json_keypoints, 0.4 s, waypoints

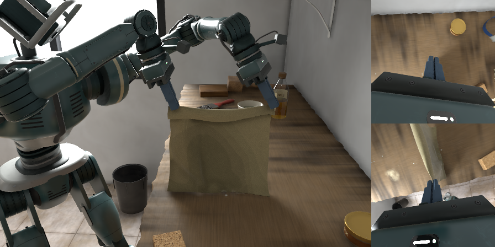R 392 204 1141, 22 26 -94, 62 -79 -7, 2. L 573 379 1142, 48 20 -85, 39 -92 0, 2. Camera 960 -298 1417, -66 63 -40, 70 72 -2
{"right": {"points": [365.5, 172.9, 1253.9, 385.2, 212.3, 1141.7, 398.7, 195.2, 1140.2]}, "left": {"points": [515.7, 354.2, 1244.6, 577.2, 368.5, 1142.0, 568.8, 388.6, 1142.1]}}

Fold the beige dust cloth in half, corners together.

{"right": {"points": [349.0, 192.0, 1251.2, 366.6, 232.4, 1139.2, 379.0, 216.8, 1137.3]}, "left": {"points": [495.1, 375.7, 1241.9, 556.3, 390.8, 1139.3, 548.5, 409.4, 1139.3]}}
